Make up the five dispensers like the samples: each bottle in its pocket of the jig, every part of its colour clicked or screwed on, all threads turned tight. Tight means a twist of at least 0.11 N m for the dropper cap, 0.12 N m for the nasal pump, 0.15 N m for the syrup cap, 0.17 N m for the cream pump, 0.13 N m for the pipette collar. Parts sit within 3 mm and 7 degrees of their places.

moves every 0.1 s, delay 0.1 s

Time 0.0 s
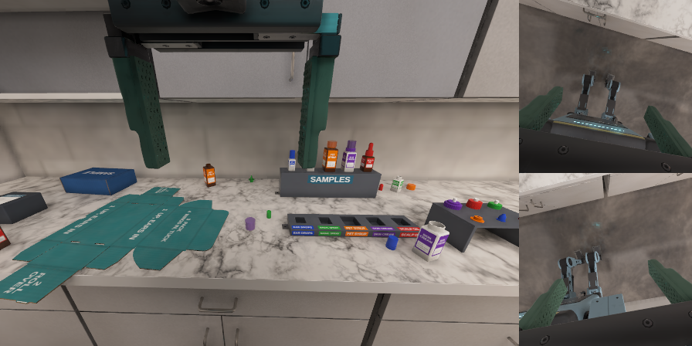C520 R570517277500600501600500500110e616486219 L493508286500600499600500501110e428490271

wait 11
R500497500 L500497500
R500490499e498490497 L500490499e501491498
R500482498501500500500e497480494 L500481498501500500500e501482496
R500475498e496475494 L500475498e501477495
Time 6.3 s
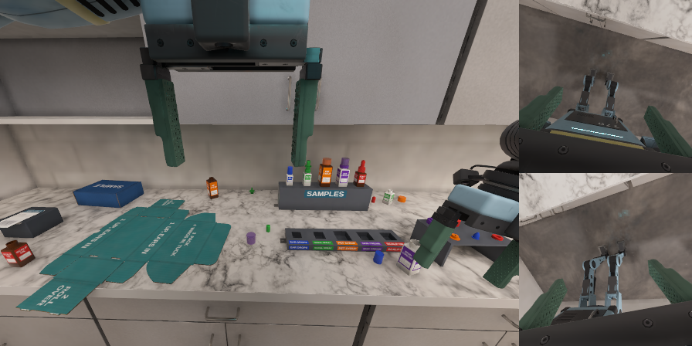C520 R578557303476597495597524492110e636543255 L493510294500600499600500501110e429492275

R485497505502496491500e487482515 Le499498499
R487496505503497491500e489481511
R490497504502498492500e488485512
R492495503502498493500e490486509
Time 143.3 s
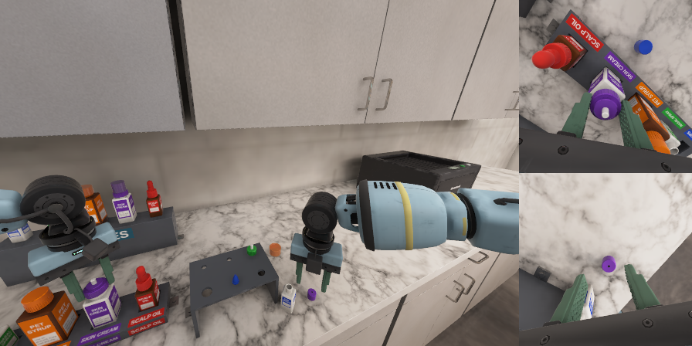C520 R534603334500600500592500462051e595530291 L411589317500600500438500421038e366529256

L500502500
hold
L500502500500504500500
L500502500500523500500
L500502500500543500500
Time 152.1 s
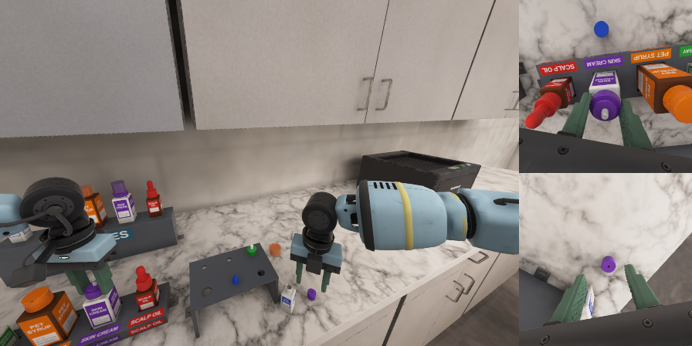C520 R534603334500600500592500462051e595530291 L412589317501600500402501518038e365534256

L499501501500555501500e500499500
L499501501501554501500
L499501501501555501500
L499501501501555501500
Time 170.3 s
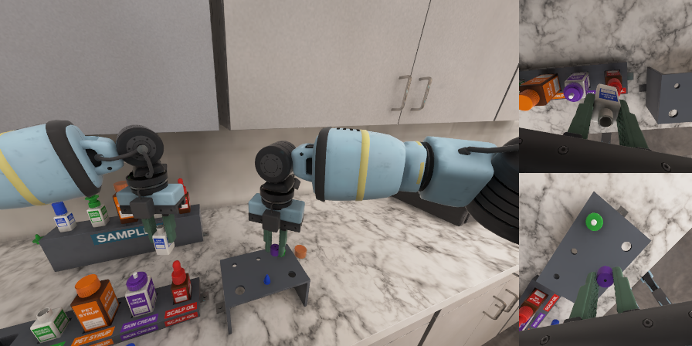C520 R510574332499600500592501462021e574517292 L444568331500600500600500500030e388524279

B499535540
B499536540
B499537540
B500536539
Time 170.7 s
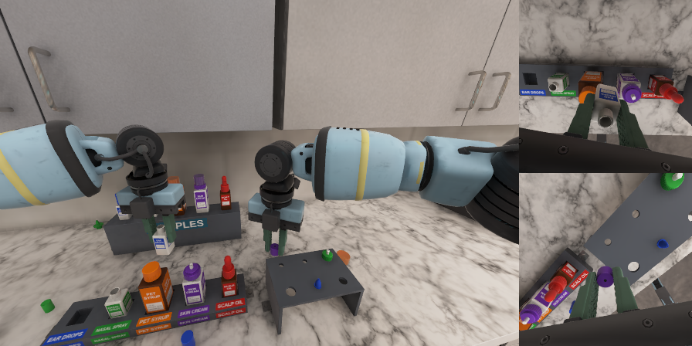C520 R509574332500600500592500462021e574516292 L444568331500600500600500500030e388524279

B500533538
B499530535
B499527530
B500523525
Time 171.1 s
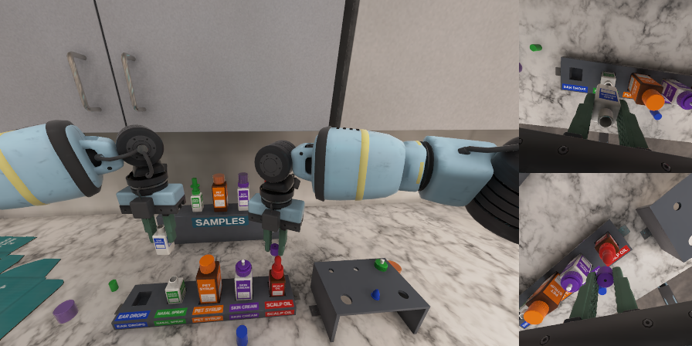C520 R510574332500600500592500462021e575516291 L444568331501600500600499500030e389524279

B500518520
B500513515
B500507509
hold
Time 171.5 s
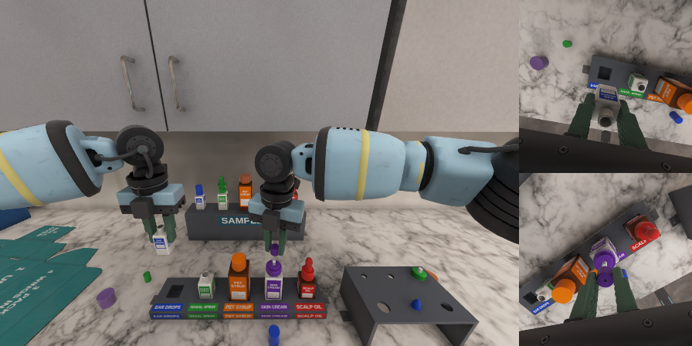C520 R510574332500600500592500462021e575516291 L444568331501600500600499500030e389524279

hold
hold
hold
hold
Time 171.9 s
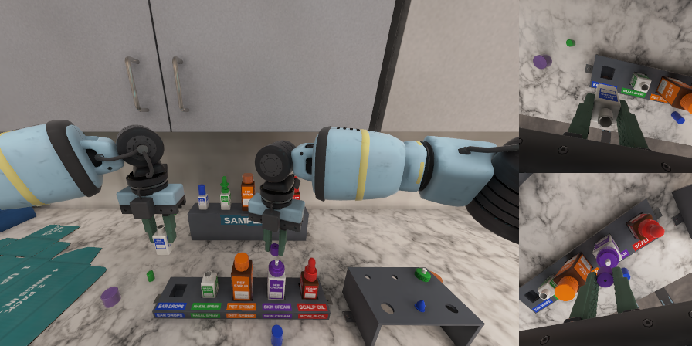C520 R509574333499600500592501462021e574517292 L444568331500600500600500500030e388524279

hold
hold
L501509500
L501521500
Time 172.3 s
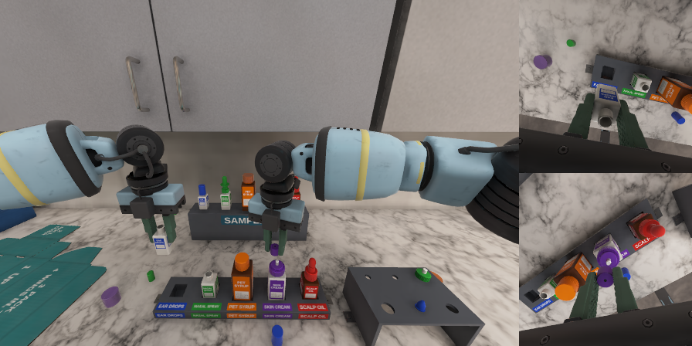C520 R510574333500600500592500462021e574517292 L444568331500600501600500500030e388525280

L501532501
L502538501
L503541501
L503539501e498514503
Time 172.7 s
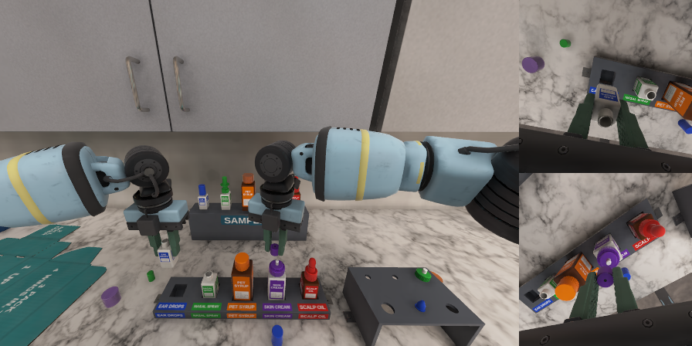C520 R510574332500600500592500462021e575517292 L444580331500600500600500500030e387530281

L502531500
L501521500
L501511500
hold
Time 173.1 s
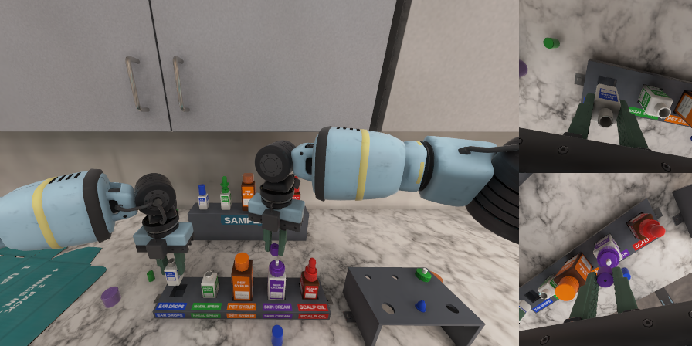C520 R510574332500600500592500462021e574517292 L445594331500600500600500500030e387535282

hold
hold
R503509500
R505517500
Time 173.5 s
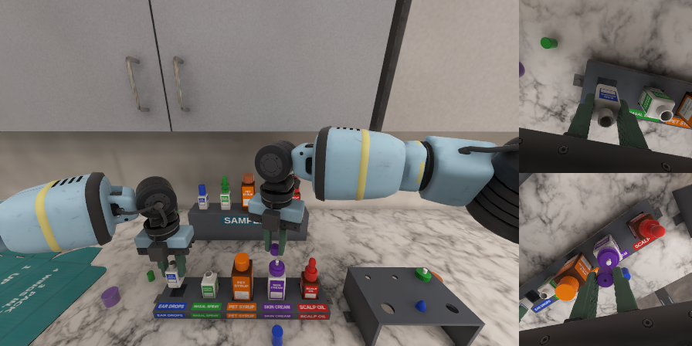C520 R510574333500600500592501462021e574517292 L446595332500600500600500500030e387536282

R504518500
R501513499
R500511499
R500510500
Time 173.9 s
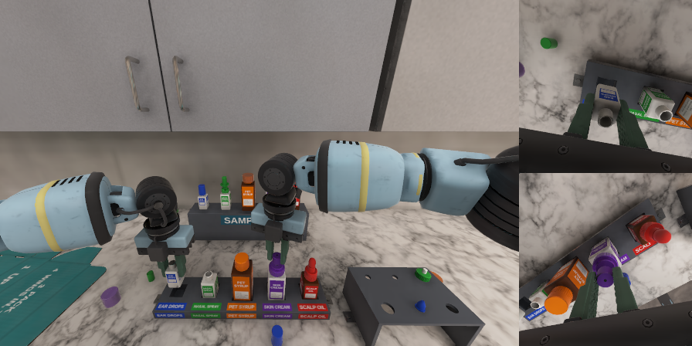C520 R511581332500600500592500462021e576520293 L445595332500600500600500500030e387536282

R500510500
hold
hold
hold
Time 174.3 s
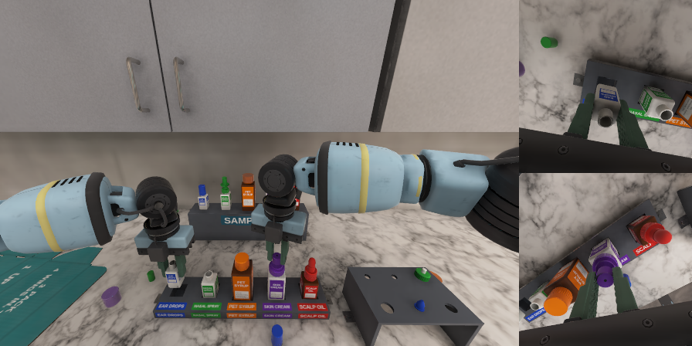C520 R511581333500600501592501462021e576520293 L445595332500600500600500500030e387536282

hold
R500509499
R500512499
R500514499
R500516499
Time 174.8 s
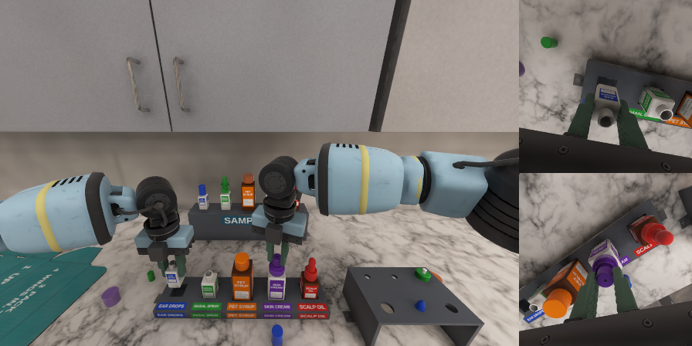C520 R511582333499600501592501462021e577521293 L446595332500600500600500500030e387536282

R500518499
R500515499
R500516499
R500515499
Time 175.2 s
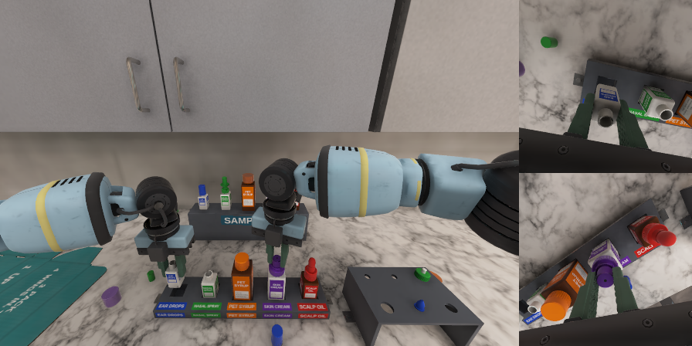C520 R511583333499600502592501462021e577521294 L445595332500600500600500500030e387536283

R500511499
R500506499e498499500
R500501499
R500497499
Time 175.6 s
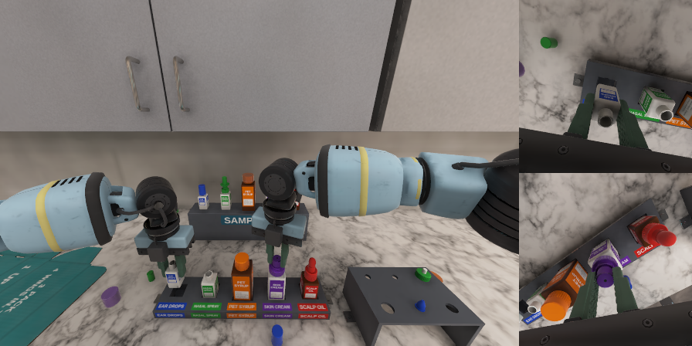C520 R511583333499600501592501462021e577520293 L446595331500600500600500500030e387536282

R499495499
R499494500
R500497500
hold
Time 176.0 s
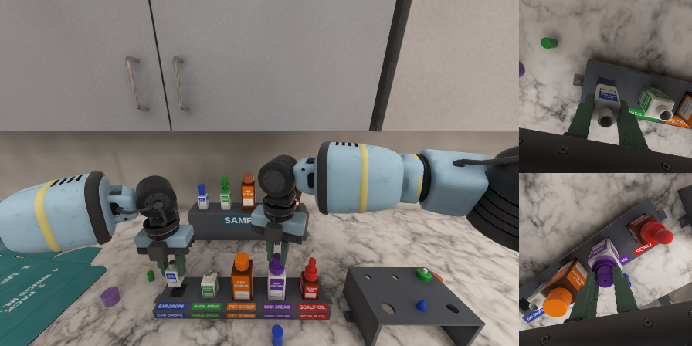C520 R511581332500600500592500462021e576520293 L445594331500600500600500500030e387536282

hold
R500503500
R500506500
hold
hold
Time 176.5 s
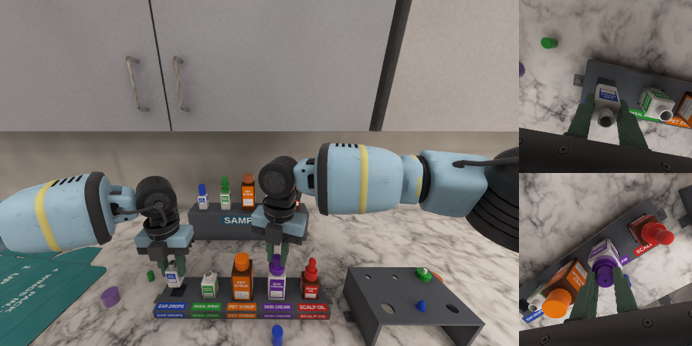C520 R511582332500600500592500462021e576520293 L445595331500600500600500500030e387536282

hold
R500500499500500500538
hold
hold
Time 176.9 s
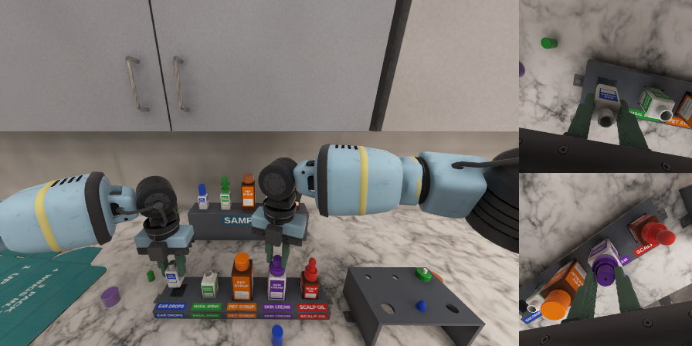C520 R511583332500600500592500462032e576520293 L445595331500600500600500500030e387536282

hold
hold
hold
R502495501
R505485501
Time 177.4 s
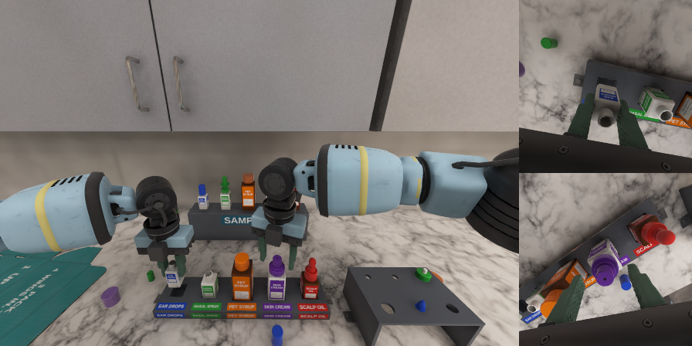C520 R511583332500600500592500462059e576520293 L445595331500600500600500500030e387536282

R513480502
R525483503
R537489505e527495491
R548493507e534497488
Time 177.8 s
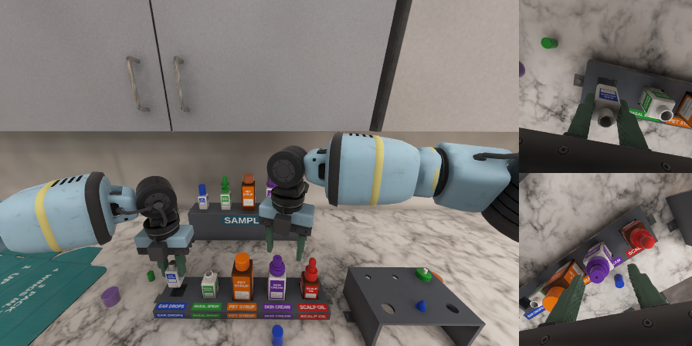C520 R517576333500600500592500462059e581518291 L446595332500600500600500500030e387536282

R554496507e538502487
R555498506e537504486
R554499507e534504485
R555502507e533508485
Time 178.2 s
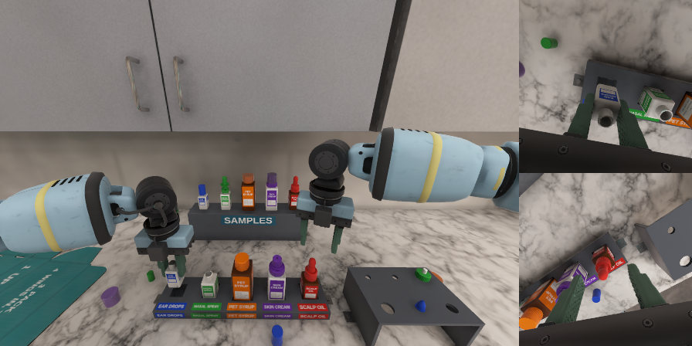C520 R542574336499600500592501462059e600519283 L445595332500600500600500500030e387536282

R555503507e531510485
R555504508e528507483
R554505507
R554505507
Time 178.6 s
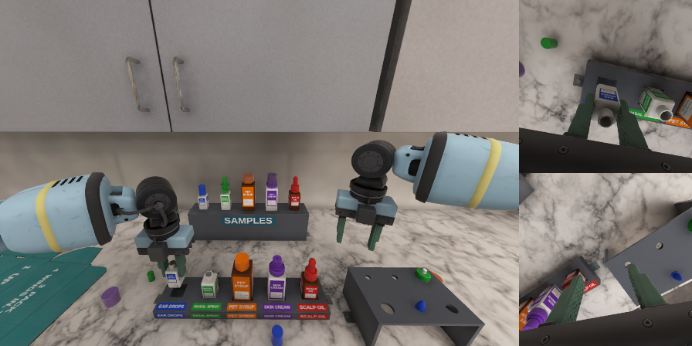C520 R563575338499600500592501462059e610522278 L445595332500600500600500500030e387536282

R554506507
R554507508
R552512508e515509488
R548520507e512511492
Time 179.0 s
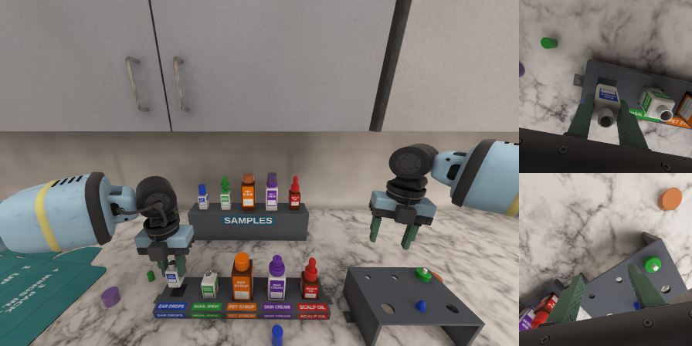C520 R587578341499600500592501462059e620527272 L445595332500600500600500500030e387536282

R544527506e511514493
R543532506e509516496
R543533506e508516496
R542533506e506516499
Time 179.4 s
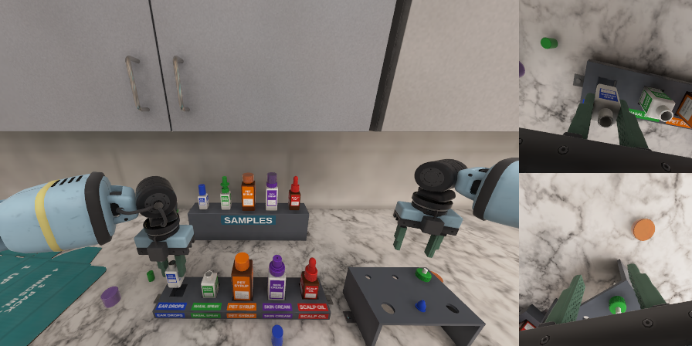C520 R607588343500600500592500462059e624532269 L446595331500600500600500500030e387536282

R537529505
R528524504
R517513503
R507506501
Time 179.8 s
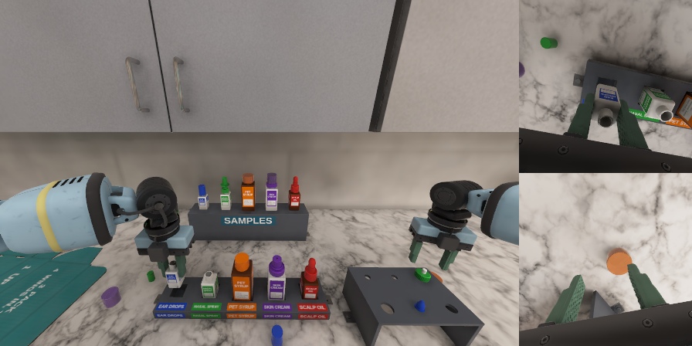C520 R622601345500600500592500462059e626539269 L445595332500600500600500500030e387536282

hold
R500500500
hold
L500505500
L500512500
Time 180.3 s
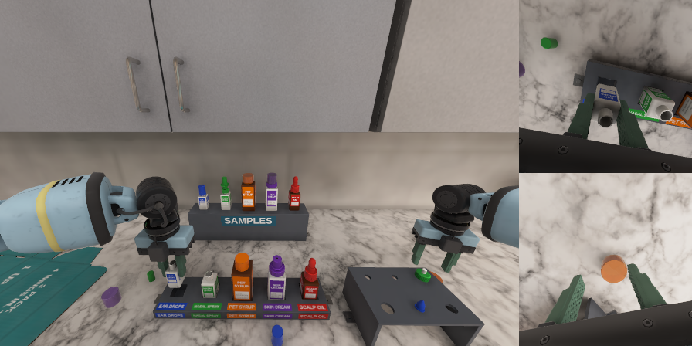C520 R625603346500600500592500462059e626540269 L445595332500600500600500500030e387536282

L500516500
L501515500
L500514500
L500513499
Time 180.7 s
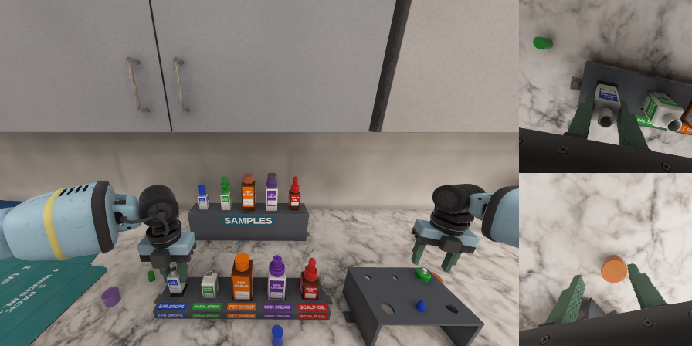C520 R625603346500600500592500462059e626540269 L446601332500600500600500500030e387538283

L500512499
L500511500
L500509501
hold
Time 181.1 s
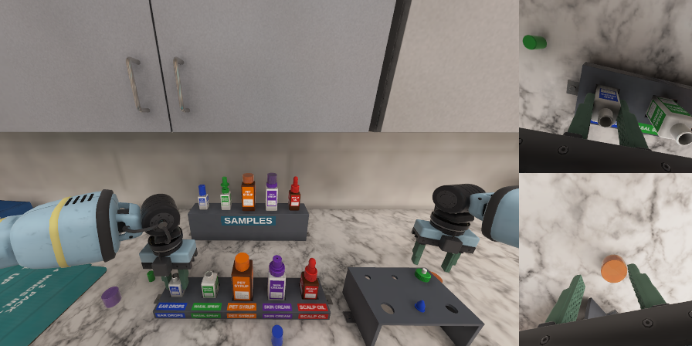C520 R625603346500600500592500462059e626540269 L446607331500600500600500500030e387541283

hold
hold
L500501500500500500523
hold
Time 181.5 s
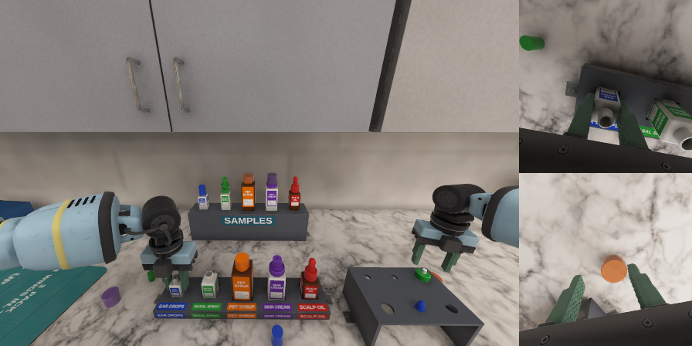C520 R625603346500600500592500462059e626540269 L446607332500600500600500500030e387541283

hold
hold
L500494499
L500482499
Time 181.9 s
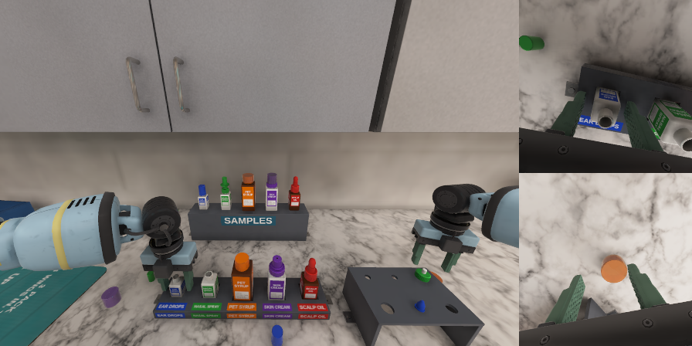C520 R624603346500600500592500462059e626540269 L446607332500600500600500500053e387542283

L498473500
L495469500500499500500e497485495
L488474499500496500500e493487492
L478482499500492500500e487491488
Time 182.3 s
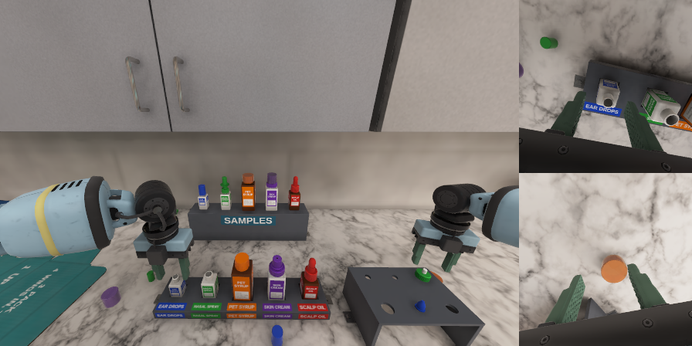C520 R624602345500600500592500462059e626540269 L443594331500600501600500502053e385535281

L467491498500488500500
L458498498500485500500
L452507498500483500500
L451513498500483500500
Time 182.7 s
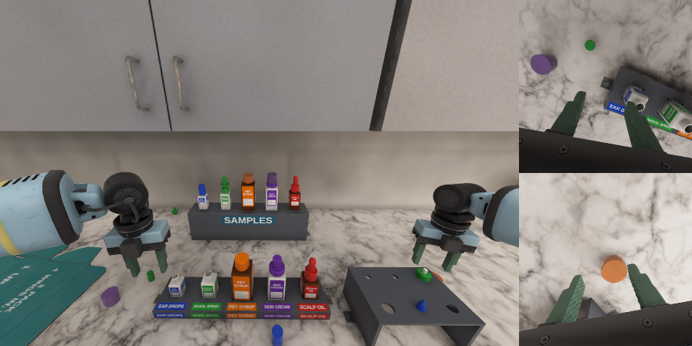C520 R624602345500600500592500462059e626540269 L429592330500600501598499520053e379535275

L453516497499484500500
L455517498500484500500e483508480
L462516499500486500500e487505483
R500500500 L473512499500490500500
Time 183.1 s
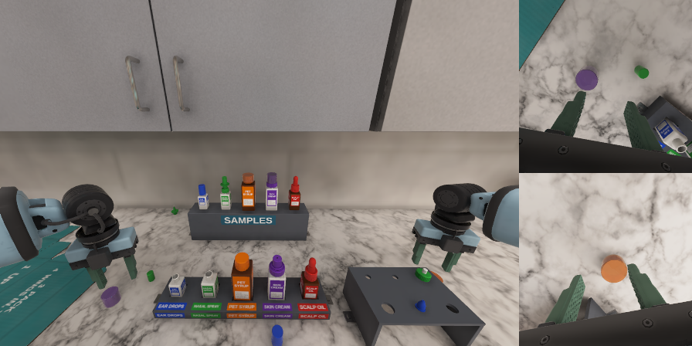C520 R625602345500600500592500462059e626540269 L409599329501600501590499543053e369540265

L484508499500494501500
L493503500
L499500500500500500500
hold
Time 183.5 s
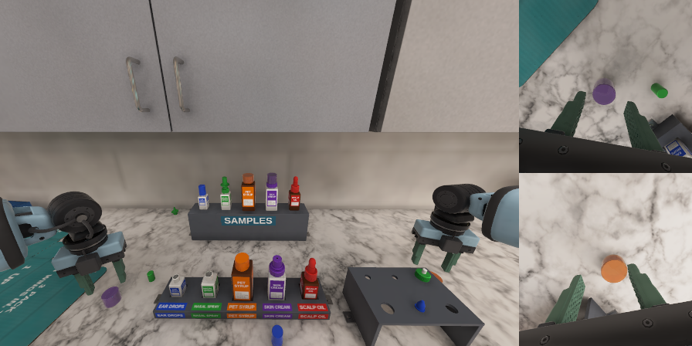C520 R624603346500600500592500462059e626540269 L403602329500600500587500550053e367542262

hold
R502510494500499501500
R505520489
R505525490
R502522496
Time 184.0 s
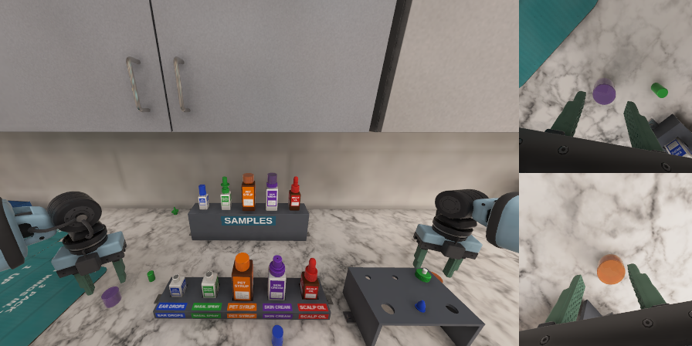C520 R626607343500600500593500462059e628542267 L403602329500600500587500549053e367542262

R500515499
hold
hold
L500500500
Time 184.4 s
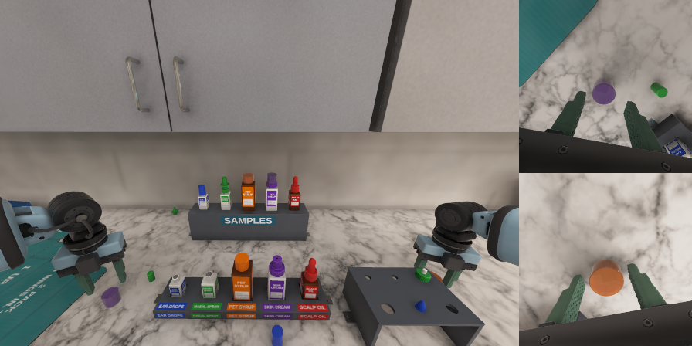C520 R626613342500600500593500462059e629544267 L403602329500600500587500549053e367542262

R500500500500500500460
R500500500500500500460
R500500500500500500460
R500500500500500500460
R500497500
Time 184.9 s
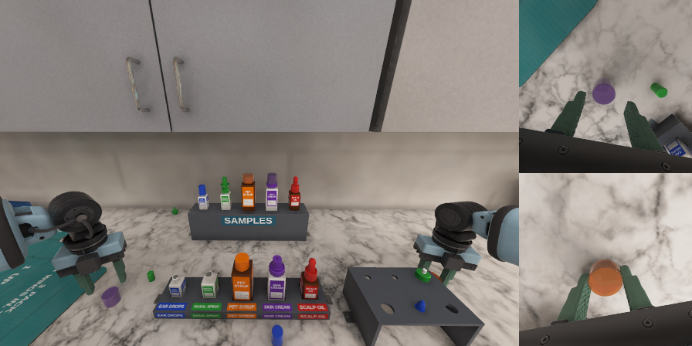C520 R626613342500600500593500462040e629544267 L403602329500600500587500549053e367542262

R497487500e500492498
R493474500e500487497
R485461499e499482499
R478454498
